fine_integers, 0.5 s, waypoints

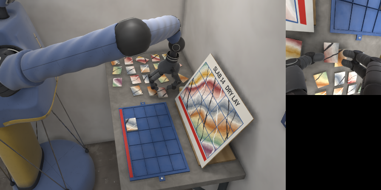R 731 -57 882, -23 -3 -97, -97 -8 24, 48, tips 0 -36 159, 15 35 160, -15 34 160. Base. Camera 538 -1137 1810, 6 74 -66, 100 -10 -1
73125,-5702,88238,21715,-19964,-2271,4786,0,-3586,15851,1517,3465,15996,-1517,3436,16017,0,0,0

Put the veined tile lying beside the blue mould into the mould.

73561,-5230,87147,21857,-19896,-2343,4820,0,-3591,15843,1517,3505,16063,-1517,3510,16062,0,2,-3
